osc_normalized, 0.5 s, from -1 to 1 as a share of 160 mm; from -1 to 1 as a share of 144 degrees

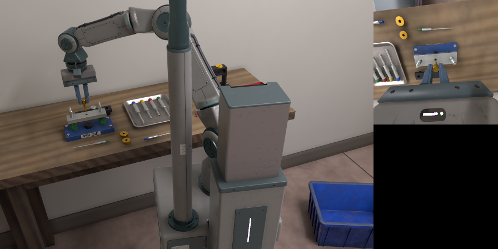R 396 441 134, 0 -1 -100, -21 98 0, 14. Base. Camera -820 242 808, 82 -12 -56, -15 -99 -1

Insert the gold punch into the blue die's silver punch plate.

[-0.014, -0.004, -0.056, 0.000, 0.000, 0.000, 1.00, 0.000, 0.000, 0.000]
